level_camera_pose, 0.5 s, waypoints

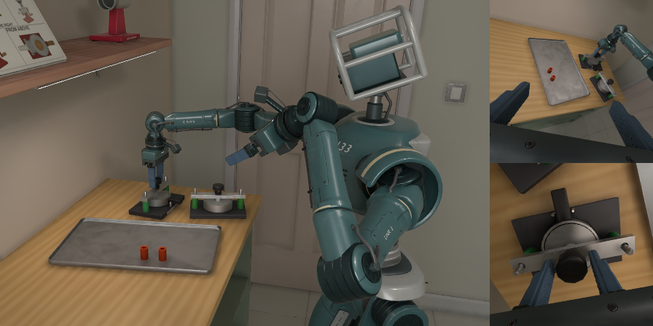R -277 642 1609, 0 100 0, -27 -1 -96, 48. L 20 328 1045, -58 54 61, 57 -27 78, 110. Base. Camera 737, 1 33 94, 100 -4 0
R431660652500600500473499404048 L505582511442554561557473578110 B500500500

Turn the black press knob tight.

R431660652500600500473499404036
